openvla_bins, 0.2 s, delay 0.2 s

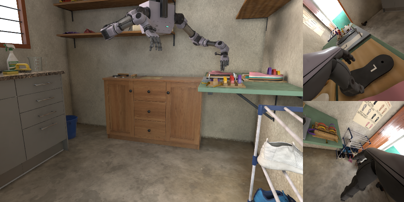R 25 -369 1423, 0 98 22, 56 18 -81, 96, tips 15 -12 123, 26 105 124, 5 106 125, -16 106 122, -40 102 103. L 674 -304 1907, 1 98 20, 28 -19 94, 79, tips 15 0 124, 25 -94 126, 5 -94 125, -11 -40 66, -27 -38 59. Base. Camera 1049, 0 -98 -22

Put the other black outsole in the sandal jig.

128 128 128 128 128 128 255 128 128 128 128 128 128 128 128 128 128 128 128 128 128 128 128 136 130 128 128 128 210 128 128 128 128 128 128 128 128 128 128 128 128 128 128 128 128 128 128
